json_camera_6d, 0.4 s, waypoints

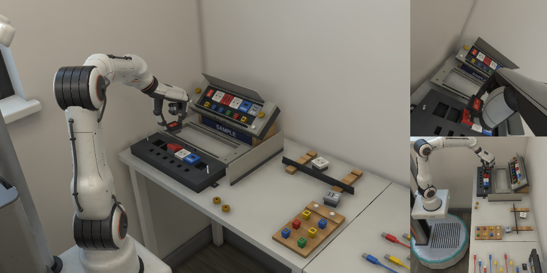R -116 -48 1621, 9 86 51, 81 -36 47, 23, tips 21 35 176, 22 95 178, 9 64 89, -14 60 80, -31 59 72. Base. Camera 929, -8 -85 -52
{"arm": {"position": [-0.116, -0.048, 1.621], "rotation": [-0.584, -0.372, 0.722, 0.807, -0.362, 0.466], "gripper": 0.023, "thumb": [0.021, 0.035, 0.176], "index": [0.022, 0.095, 0.178], "middle": [0.009, 0.064, 0.089], "ring": [-0.014, 0.060, 0.080], "little": [-0.031, 0.059, 0.072]}, "base": [0.000, 0.000, 0.000]}

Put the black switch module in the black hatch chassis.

{"arm": {"position": [-0.180, -0.039, 1.672], "rotation": [-0.678, -0.333, 0.655, 0.731, -0.399, 0.553], "gripper": 0.008, "thumb": [0.023, 0.059, 0.171], "index": [0.025, 0.073, 0.172], "middle": [0.010, 0.064, 0.089], "ring": [-0.014, 0.060, 0.079], "little": [-0.030, 0.059, 0.072]}, "base": [0.000, 0.000, 0.000]}
